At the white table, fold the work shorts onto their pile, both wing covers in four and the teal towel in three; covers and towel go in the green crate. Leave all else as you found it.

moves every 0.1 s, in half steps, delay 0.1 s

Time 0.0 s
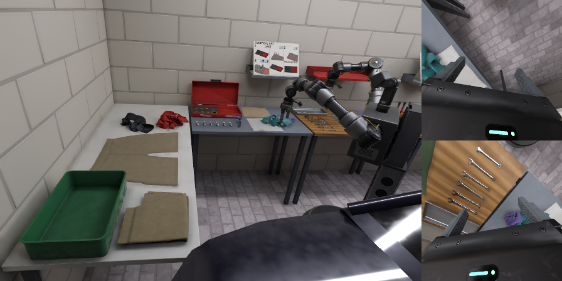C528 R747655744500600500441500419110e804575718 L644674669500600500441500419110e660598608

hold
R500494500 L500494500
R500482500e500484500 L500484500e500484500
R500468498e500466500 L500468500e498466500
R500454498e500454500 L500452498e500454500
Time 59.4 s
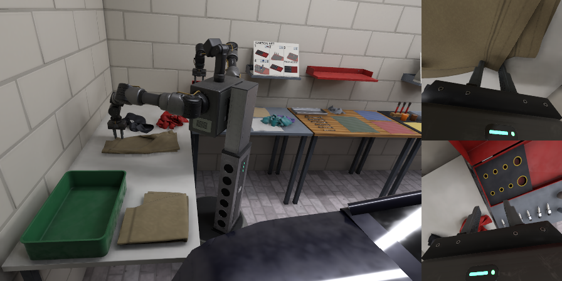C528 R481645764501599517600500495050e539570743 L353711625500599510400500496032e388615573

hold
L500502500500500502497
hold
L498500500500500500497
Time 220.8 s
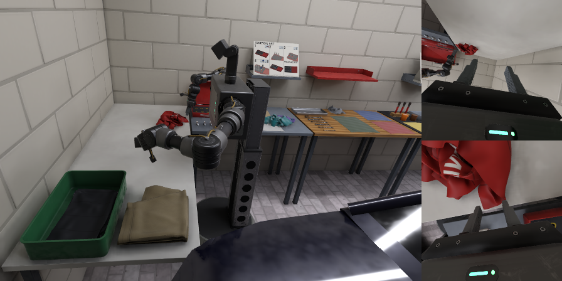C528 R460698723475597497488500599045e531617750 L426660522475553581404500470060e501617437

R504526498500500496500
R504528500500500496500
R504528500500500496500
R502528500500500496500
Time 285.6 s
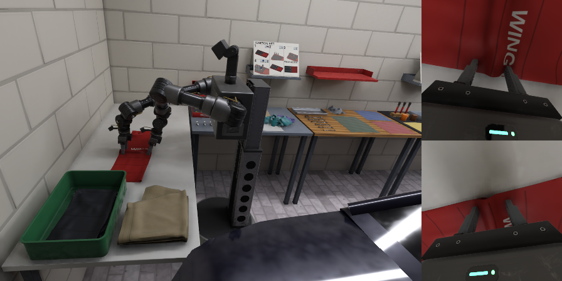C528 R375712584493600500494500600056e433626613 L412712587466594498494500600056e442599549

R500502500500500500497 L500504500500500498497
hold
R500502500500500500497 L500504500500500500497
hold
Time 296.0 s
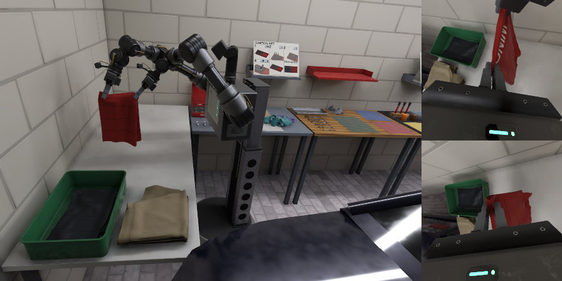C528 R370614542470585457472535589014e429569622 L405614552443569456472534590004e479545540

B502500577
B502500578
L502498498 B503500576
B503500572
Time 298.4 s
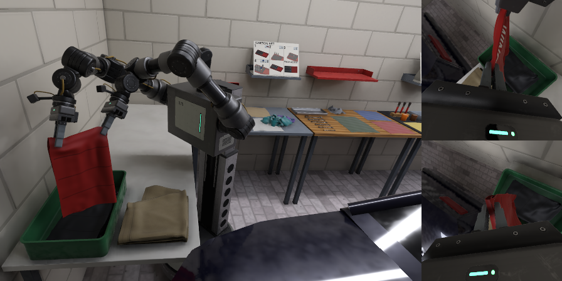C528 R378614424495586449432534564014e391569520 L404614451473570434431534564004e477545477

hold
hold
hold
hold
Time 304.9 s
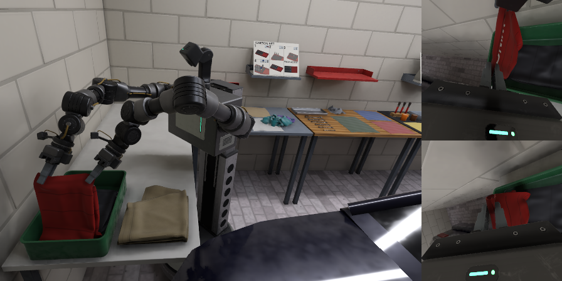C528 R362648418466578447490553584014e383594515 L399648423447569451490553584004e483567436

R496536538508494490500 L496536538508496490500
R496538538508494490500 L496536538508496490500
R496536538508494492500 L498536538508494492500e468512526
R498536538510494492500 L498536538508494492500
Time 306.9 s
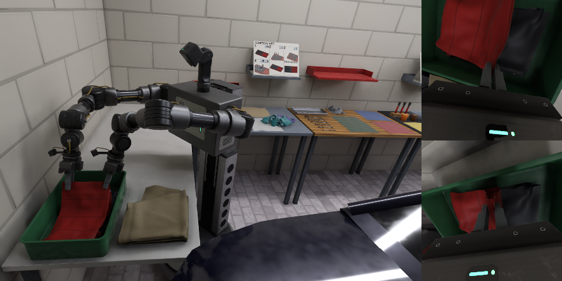C528 R357687459491595471488528595014e360611539 L394686463472591470488528595004e456593454

R496530540506498496500 L496530540506500494500
R496530538506498496500 L498528538506500494500
R496526534506500496500 L498526534506498496500e488528516
R498522528504500496500 L498522530506498496500e490534510
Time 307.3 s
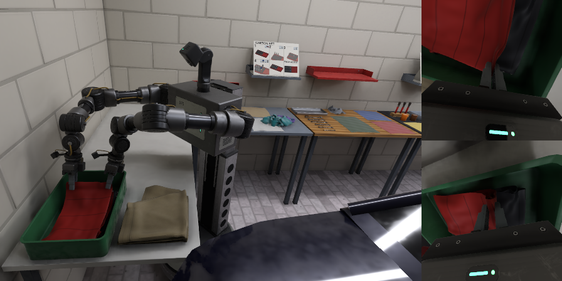C528 R356693467494597475488524596014e358614544 L393693472477594474489524596004e452598459

R498518522504500496504 L498518524e492532508
R498516520 L498516520504500498500e492520512
R500510516502498498500 L500512516e494512510
R500506512 L500506510502500498500
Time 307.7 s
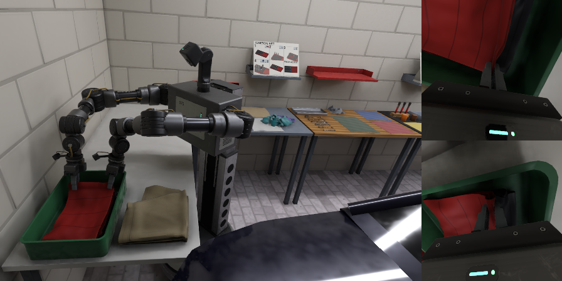C528 R355698472497597478489522597013e356616547 L392698477479595477488521597004e450604461

R500504506502500500500 L500502506
hold
hold
hold
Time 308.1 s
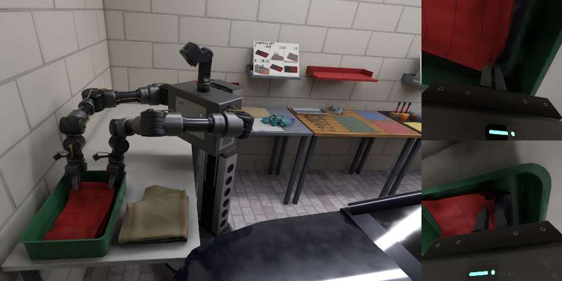C528 R355699474497598479488521597013e356617547 L392698479480595477488521597004e450605463

R500498500500500500540 L500500500500500500540
R500498500500500500540 L500500500500500500540
R502498500500500500540 L502500500500500500540
R502500500500500500540 L502498500500500500537
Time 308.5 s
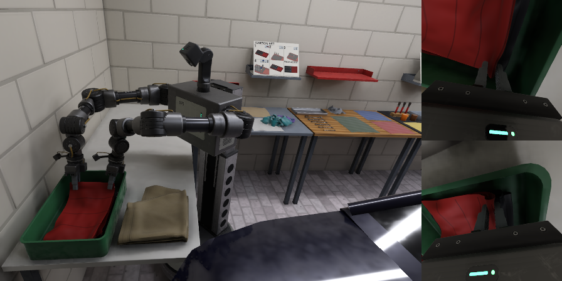C528 R355699474497598479488521597013e356617547 L392699479480595477488521597025e450605463

R500500500500500500535 L500498500
hold
hold
hold
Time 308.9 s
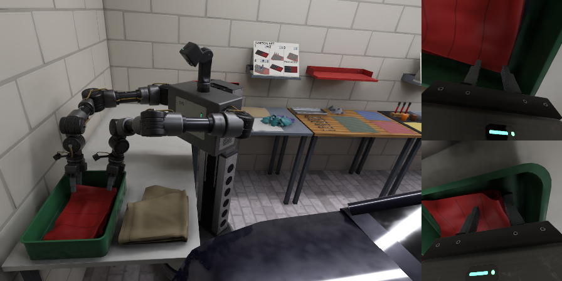C528 R355699474497598479488521597054e356617547 L392698479480595477488521597044e450605463

hold
hold
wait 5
R500498502
R500496502 L500496502
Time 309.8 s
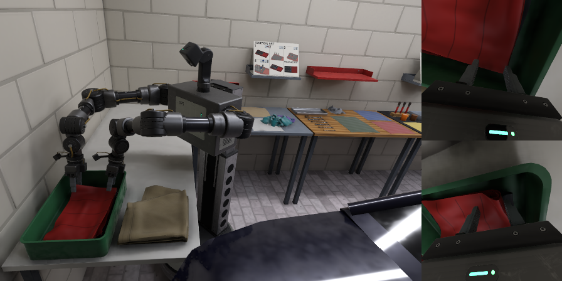C528 R355699474497598479488521597054e356617547 L392698479480595477488521597055e450605463

R500492504 L500494504
R500490504 L500490506
R500490506 L500490506
R500490506 L500490506
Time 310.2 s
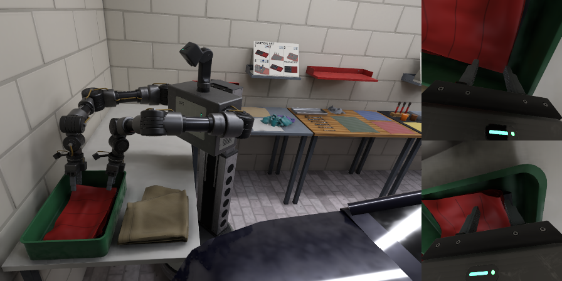C528 R355697474497598479488521597054e356616548 L392697479480595477488521597055e450604463

R500490506 L500490506
R500488506 L500488506
R500490504 L502490504
R500492502 L502492504
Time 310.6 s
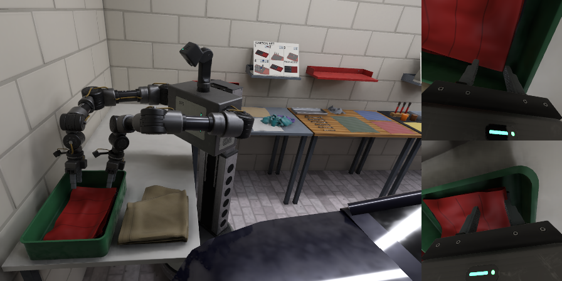C528 R355695476497598479488521597054e355615550 L392695481480595477488521597055e450603464

R500490502 L500490502
R500482502502500502500 L498482502502500502500
R500472500e504466494 L500472500504500504500
R502462500504500502500e508454486 L502462500504500504500
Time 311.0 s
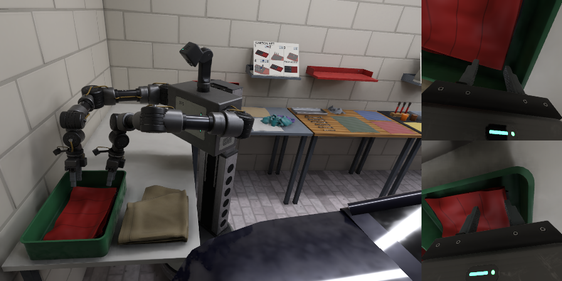C528 R355693476497598479488520597054e355613550 L392693481480595478488520597055e450601464

R504448500508500504500e512438484 L504450500506500504500
R506438502508500506500e518426478 L502440500508502506500
R506432504508498508500e522416484 L508434496510496506500
R508428506508492510500e526412488 L514428488508484506500
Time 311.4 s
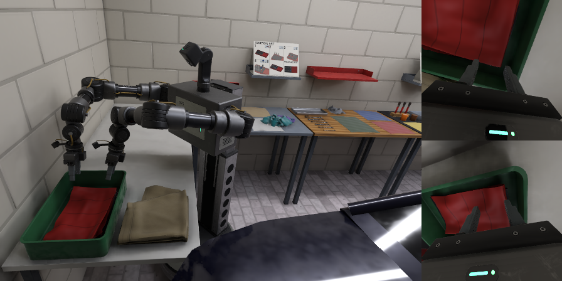C528 R355683476494598483488516598054e357601547 L392683481476595482488516598055e453595459

R512430510506488510500e524422498 L522430476508478502500e530438478
R516436516506486510500 L528436464508478500500e536438472
R516444520506488510500 L530444454506478500500e542444466
R518452520504490508500e518448510 L532454448506480502500e544450464
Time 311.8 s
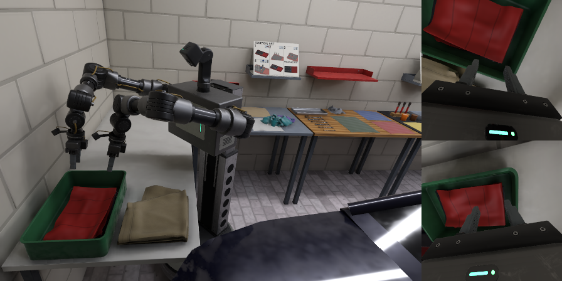C528 R358668479488598487479510597054e362584547 L397668477476596484475509596055e460583453

R520460520504490508500e518448512 L536460440506482502500e548460458
R522462524504490508500e514458514 L540464438506484500500
R522470524504490506500e508470514 L540470438506484500500
R520474526504492506500e510468514 L538474436504484500500
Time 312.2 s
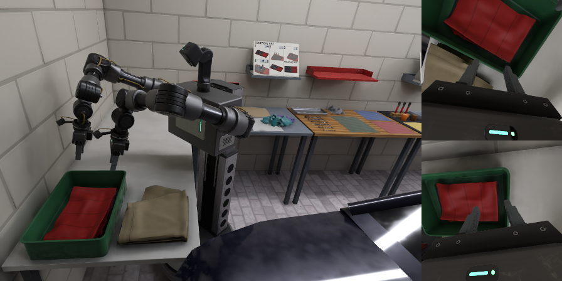C528 R362659483482598488471506596054e365575549 L404659465476596485461505592055e470574444

R520480526504492506500e516462512 L536480436504486500500
R522486524504492506500e516466510 L536484440504488500500
R520488520504494504500e512478508 L532488446504490500500
R516492518502496504500 L528492456502490500500
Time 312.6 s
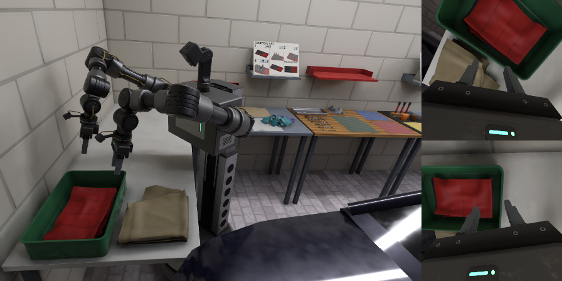C528 R366655489478597490465502594054e367567552 L412654452477596486452501588055e480572434

R510496514502496502500 L520496466502492500500
R506496512 L514496476
R504498508500498502500 L508498484500498500500
R504500502500500502500
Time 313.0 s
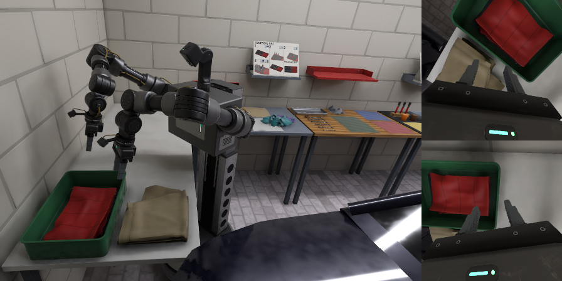C528 R368653492477597490463500593054e368565554 L417653444478597487447500585055e487572429

R502500500 L502500498
hold
hold
B497500496
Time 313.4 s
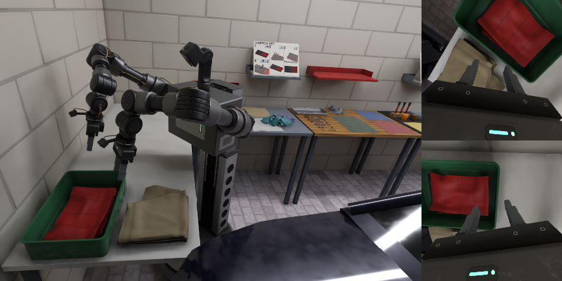C528 R369653492476597490463500593054e368565554 L418653443478597486447500585055e487572429

B491500485
B481501470
R502498508 L500496508 B472501456
R502496512 B463502444
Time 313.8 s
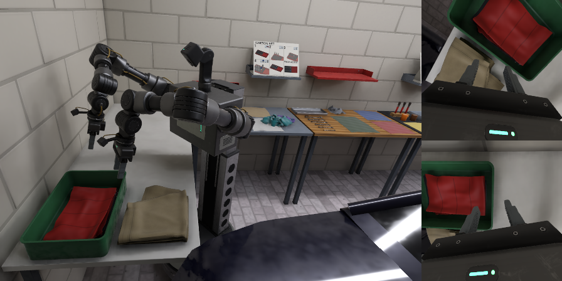C528 R369654499476597492467500594054e371565562 L416654448477597488450500587055e485572432

L502494510 B458502435
R502498504 B454503428
B451504424
R502498500 B451504425
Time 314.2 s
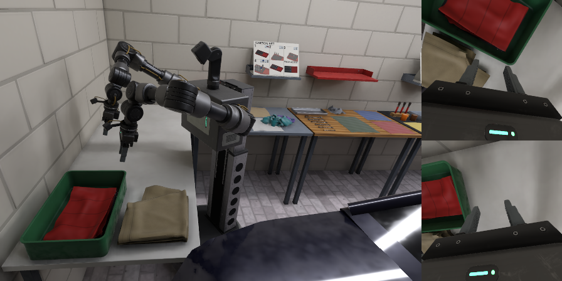C528 R374653538474597496484500599054e387565598 L411653479476597491467500594055e475572449

R502498502 B453503430
B457503436
B463502445
B471502456
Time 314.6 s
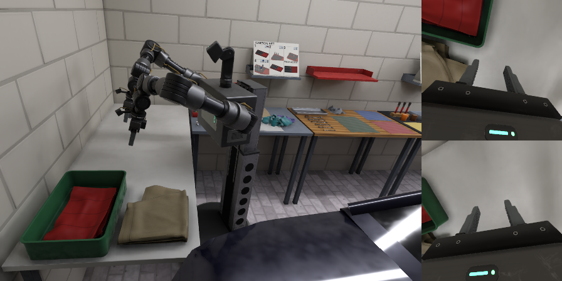C528 R389653579474597501506501600054e414565634 L412653514474597497488500599055e469572470

R498502494 B480501471
R496502492 L496504494 B489501484
R496502492 L498504494 B495501496
B493501500
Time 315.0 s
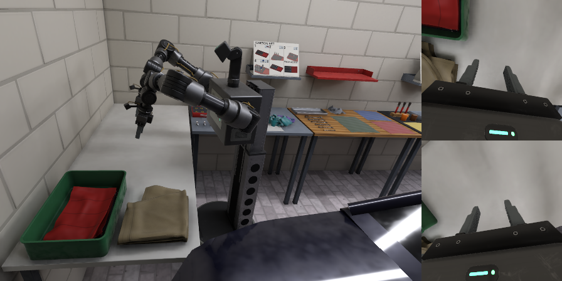C528 R399653596474596503515501599054e429565649 L416653529474596499498500600055e468572480

B484501500
L504496502500500500500 B475501500
B467500502
R508494504 B460500503
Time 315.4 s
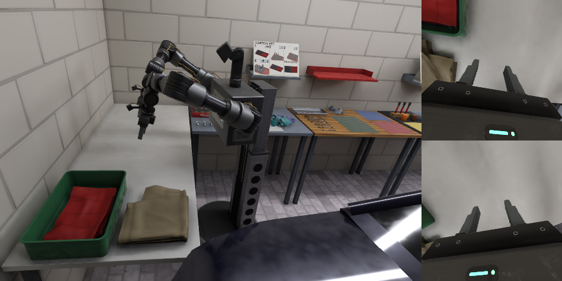C528 R403654597475597504516500599054e436565651 L420654530475597500498500600055e473572482

B452500502
B447500501
B441500502
B437500501
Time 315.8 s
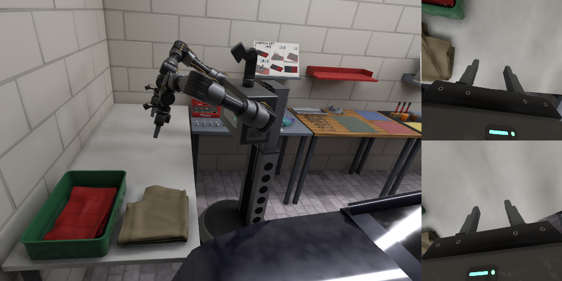C528 R422654602475597504516500599054e454565656 L439654535474597500498500600055e492572487

B432500500
B430500500
B428500500
B427500500
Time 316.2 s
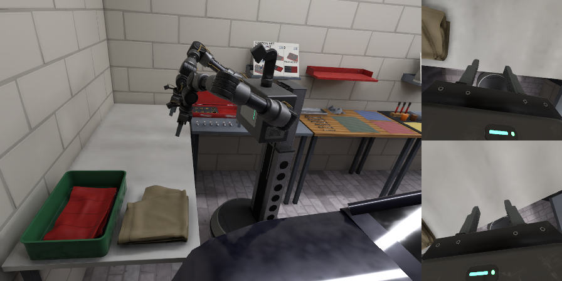C528 R450653611474597504516500599054e481565663 L467653543474597500498500600055e519572495

B427500500
B429500500
B431500500
B433500500
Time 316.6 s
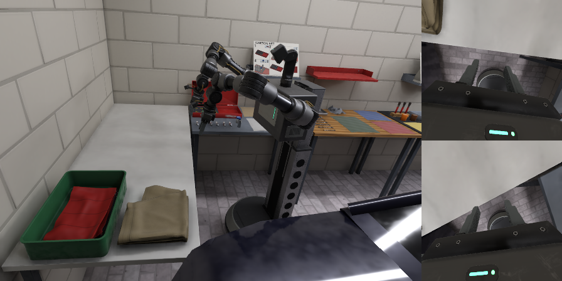C528 R480653619474597504516500599054e511565672 L496653552474597499498500600055e548572504

B438500500
B443500500
B449500500
B455500500
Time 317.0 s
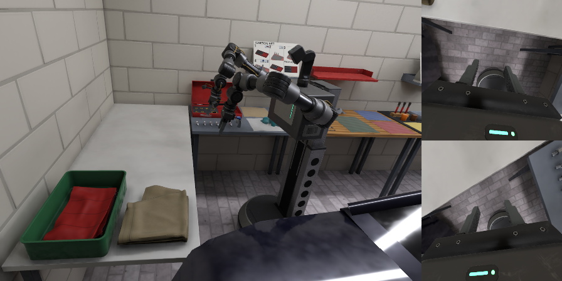C528 R506653627474596504516500599054e536565679 L522653559474597499498500600055e574572511

B462500500
B470500500
B478500500
B486500500
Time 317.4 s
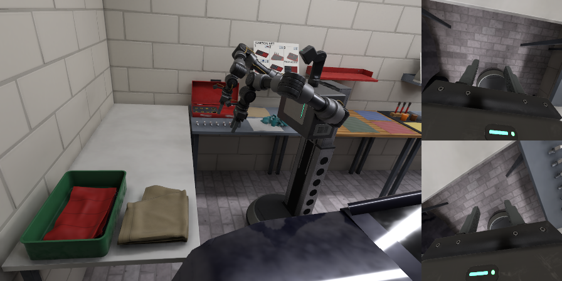C528 R522653631474596504516500599054e552565684 L538653564474597499498500600055e590572516

hold
B499500495
B500500489
B500500482
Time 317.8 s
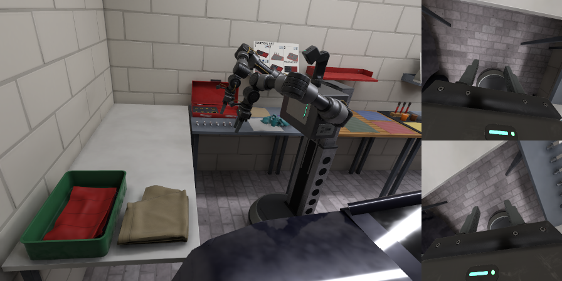C528 R525653632474597504516500599054e556565685 L542653565474597500498500600055e594572517

B500500477
R502498504 B500500471
L500500502 B500500465
R500500502 B501500459
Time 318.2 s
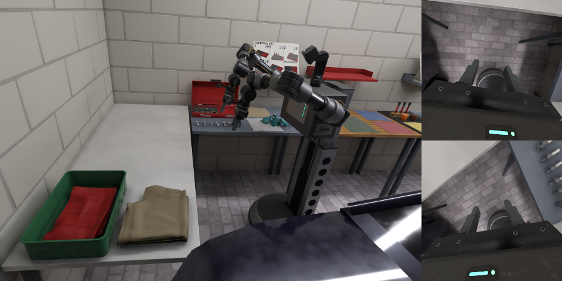C528 R526653641474597506522500598054e561565692 L539653573474597501504500600055e588572522

L500500502 B501500454
B500500449
B500500444
L502498502 B500500439
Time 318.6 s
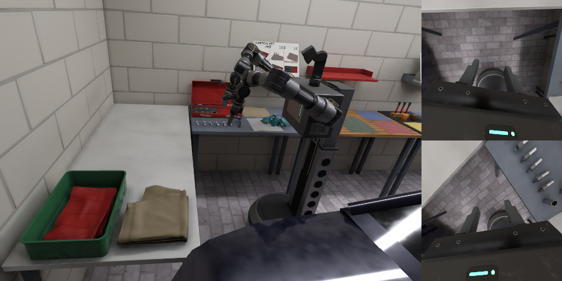C528 R530653661476597509535500594054e572565707 L534653591475597505518500598055e576572534

B500500435
B500500431
R502500502 B500500426
R502500502 B500500422
